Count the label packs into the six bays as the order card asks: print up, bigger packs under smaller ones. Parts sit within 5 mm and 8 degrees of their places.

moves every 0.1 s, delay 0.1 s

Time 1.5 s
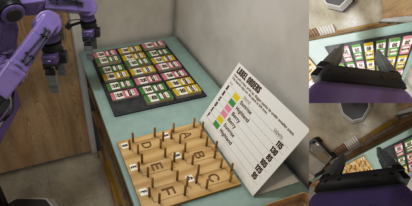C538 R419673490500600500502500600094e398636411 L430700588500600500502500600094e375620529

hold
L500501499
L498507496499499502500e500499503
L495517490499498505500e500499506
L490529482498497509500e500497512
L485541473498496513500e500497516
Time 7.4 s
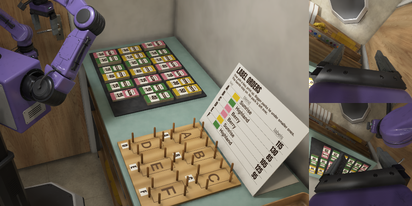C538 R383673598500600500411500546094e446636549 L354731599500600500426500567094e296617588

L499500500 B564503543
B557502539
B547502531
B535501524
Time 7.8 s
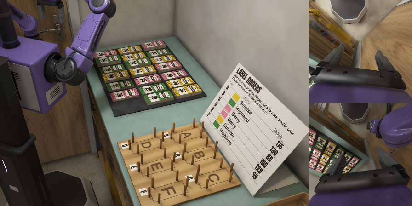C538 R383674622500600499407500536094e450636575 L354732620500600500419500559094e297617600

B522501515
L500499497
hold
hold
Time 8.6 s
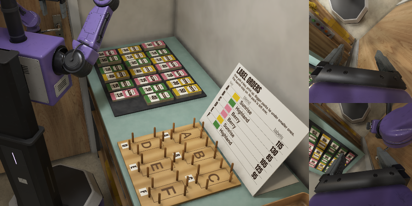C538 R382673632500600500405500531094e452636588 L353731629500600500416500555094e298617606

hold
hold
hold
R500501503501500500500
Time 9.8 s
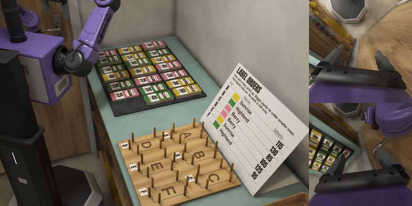C538 R382676641495599513407491536094e454637588 L353731629500600500416500555094e298617606

R500505539517507510500e510505498
R499503542518507511500e510505498
R498502544519508513500e511505498
R497499545519508515500e511506498
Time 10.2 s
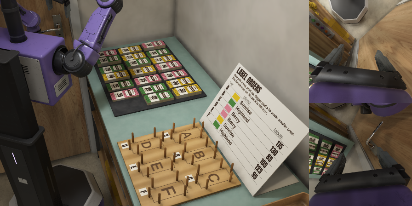C538 R382677652488595529411477540094e456638588 L353731629500600500416500555094e298618606

R497497545520508517500e513506497
R495495544520507519500e513507497
R494492543520506522500e514508497
R493489541520505524500e515509497
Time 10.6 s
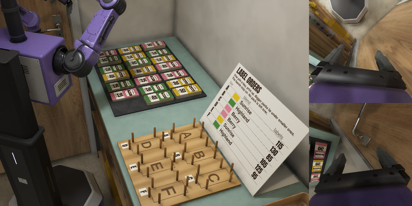C538 R381677668475582552423451540094e460640587 L353731629500600500416500555094e298617606

R492487538520503527500e515511497
R491483538520502529500e515512498
R490475543520501533500e514513500
R497504508499500500500 B500500500
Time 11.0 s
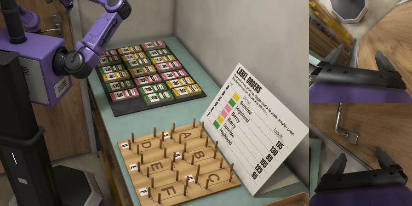C538 R379677673459566563435431531091e464643586 L354731627500600501416499555094e298618606

hold
R496506508
R496505508499503501497
hold
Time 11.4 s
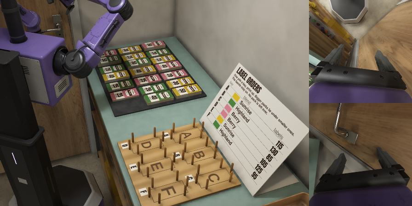C538 R379677673458566563435430530093e465644586 L354731628500600500416500555094e298617606

R497505506498502499480
R500505498
R504502484
R508502468499503498500
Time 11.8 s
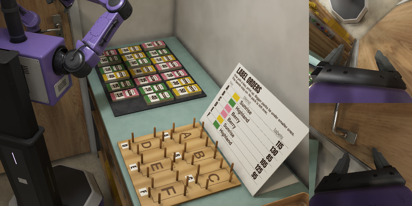C538 R379678674459566563435430531069e466643585 L353731629500600500416500555094e298617606

R515500455499506498500
R525501448499509496500
R535504448498512495500
R545508454497515494500
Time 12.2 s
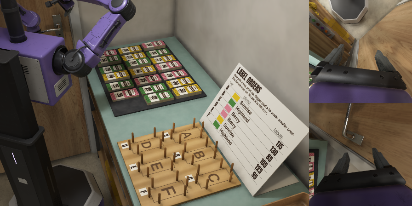C538 R384678661465567565436432536069e472640574 L353731629500600500416500555094e298618606

R553512461497517493500
R559514470497519492500
R563515477497520492500
R565516483497522491500
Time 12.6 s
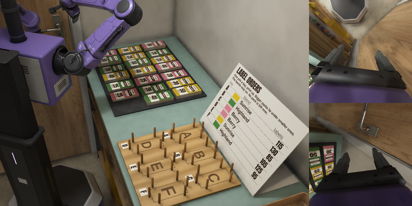C538 R400682649482571568439438549069e478640560 L353731629500600500416500555094e298618606

R567516488496523491500
R567517492496524490500
R568517494496524490500
R568517496497524490500e506507489
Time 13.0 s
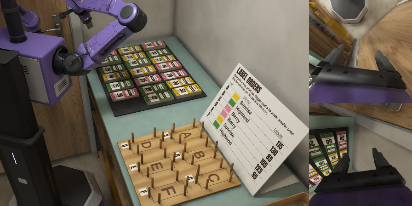C538 R419686645502574568446444563069e481641553 L353731629500600500416500555094e298618606

R568517497497525490500e506508493
R568518498497525490500
R568518498497525490500
R568518498497524490500
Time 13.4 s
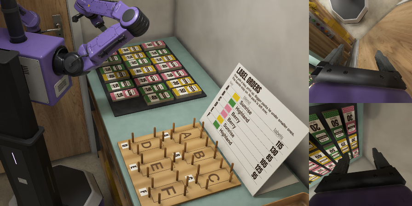C538 R443693644530574560461452579069e483644550 L353731629500600500416500555094e298618606

R567517498497523490500
R568517498497522490500
R568517498497521491500
R568517498497519492500
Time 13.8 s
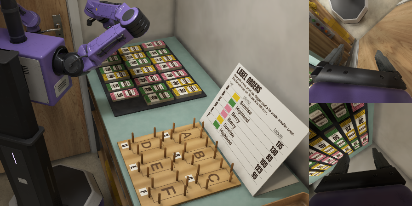C538 R464698643550572548477458588069e483644549 L353731629500600500416500555094e298618606

R567517498498518493500
R563516497498515493500
R556515497499512494500
R544511498499509496500
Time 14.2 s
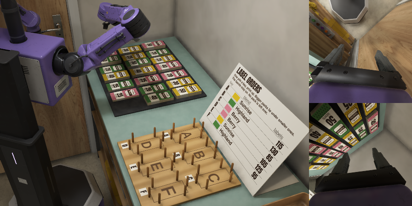C538 R485704643563569535491461592069e484645550 L353731629500600500416500555094e298618606

R531508499499506497500
R518504499
hold
hold
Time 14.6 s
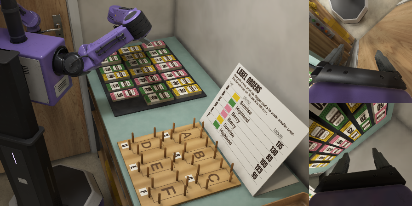C538 R495707642568567530496462593069e485647550 L353731629500600500416500555094e298618606

R501500500
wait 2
R500500501
R500499503502499500500
R502499507504499499500
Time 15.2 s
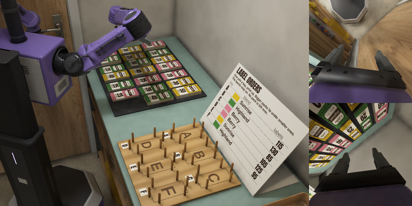C538 R495707642568567530496462593069e485647550 L353731629500600500416500555094e298618606

R503498512507498499500e500500501
R504498517510496498500e498497502
R504498522512494498500e496494502
R503497527515492498500e495492502
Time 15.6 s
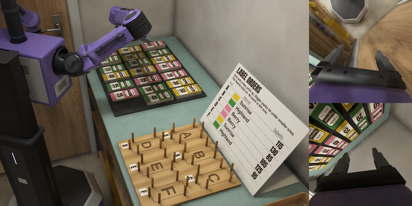C538 R496706646568563537493455589069e485646550 L353731629500600500416500555094e298618606

R502497530517491499500e494491502
R499498532519488501500e493490502
R496500533519486503500e492489502
R492503532518484506500e491488501
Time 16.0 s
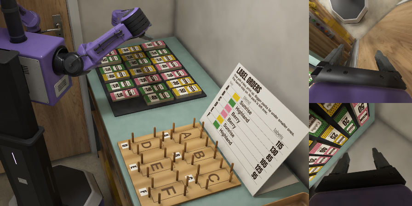C538 R497705656564554554484440578069e483643551 L353731629500600500416500555094e298618606

R488506528515482509500e490487502
R485510524511480511500e488485502
R485512518505477511500e485483503
R488514512499476509500e481480505
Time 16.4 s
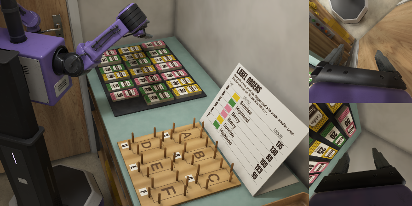C538 R493707665547549574477426564069e479638553 L353731629500600500416500555094e298618606

R492515504493476507500e478479507
R495516495489477506500e475478508
R498517485484479507500
R502516474480481507500
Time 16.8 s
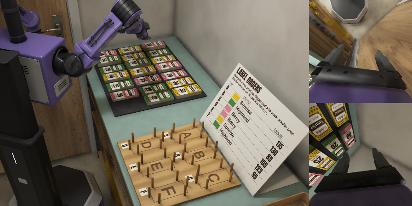C538 R491712667522557579466428561069e472632555 L353731629500600500416500555094e298618606

R506515464477484507500e471479508
R511511455475487506500e472481507
R514507448473490506500e473483506
R518502442471494505500e472484507
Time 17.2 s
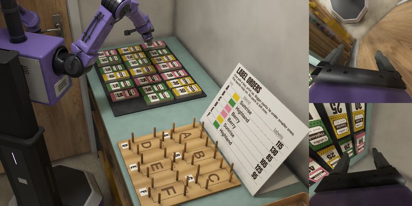C538 R492717655504575566459441570069e463625557 L353731629500600500416500555094e298618606

R519496438470497504500e472486507
R520490436470499503500
R520486436471501502500
R519482438473503501500
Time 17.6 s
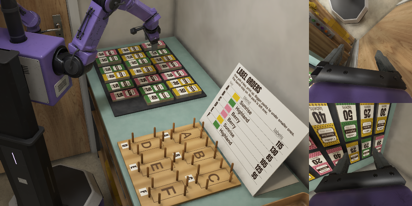C538 R499716636498592539459464584069e454621558 L353731629500600500416500555094e298618606

R517479442475504500500
R514478448478505499500
R512479455481505499500
R509482463485504499500
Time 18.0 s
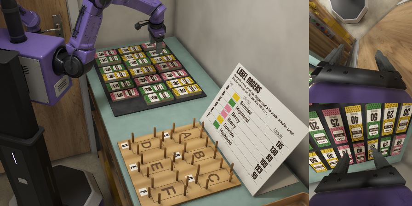C538 R504710619499599516462484591069e449619559 L353731629500600500416500555094e298618606

R507485472488503500500
R504490481492502500500
R502494490
hold
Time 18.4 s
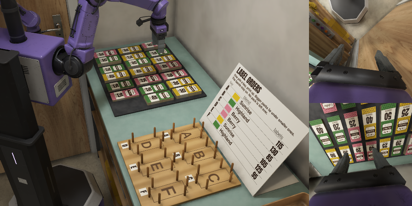C538 R506704608500600501466499594069e445618560 L353731629500600500416500555094e298618606

hold
hold
R506503494
R512506487e502502505
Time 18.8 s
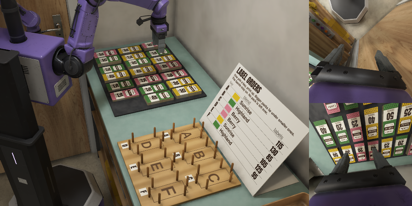C538 R506704608500600500466500594069e445618560 L353731629500600500416500555094e298618606

R523510476e503504510
R530514469e505506515
R539517461e512509517
R545520455e520512514
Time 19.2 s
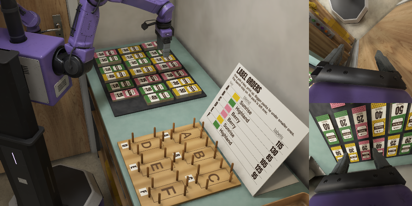C538 R515708599499600500466499594069e447619563 L353731629500600500416500555094e298618606

R549523451499501499500e530514505
R549526450e537516496
R546533452
R542539456
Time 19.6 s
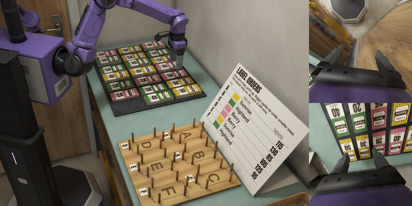C538 R530716584500600500467500594069e457624564 L353731629500600500416500555094e298618606

R533545466
R523545476
R513538487
R506527494
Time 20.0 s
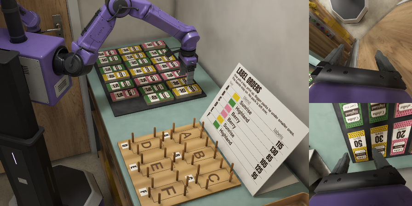C538 R539730574499600500467500594069e469631561 L353731629500600500416500555094e298618606

R502516499
R500509500
hold
R499502500
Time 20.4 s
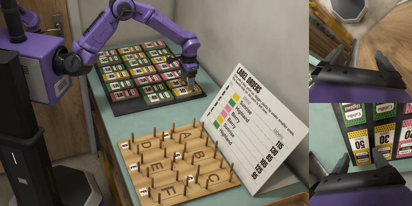C538 R540734574500600499467501594069e471633562 L353731629500600500416500555094e298618606

hold
hold
hold
R501507501
R502514502
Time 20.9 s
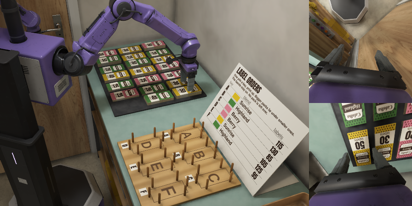C538 R540735574500600500467501594069e471633562 L353731629500600500416500555094e298618606

R502521502
R501522501
R500521500
R499517500
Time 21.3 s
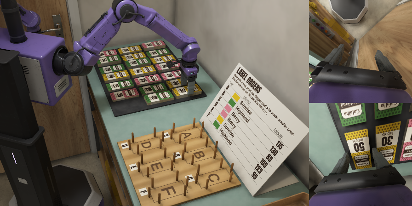C538 R540741574500600499467501594069e474636563 L353731629500600500416500555094e298618606

R499512500
R500508500
hold
R500502500
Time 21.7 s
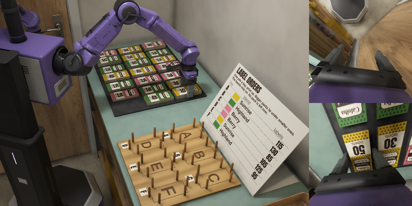C538 R540745574500600499467501594069e475638563 L353731629500600500416500555094e298618606

hold
R499500500500500500460
R500499500500500500460
R500499500500500500460
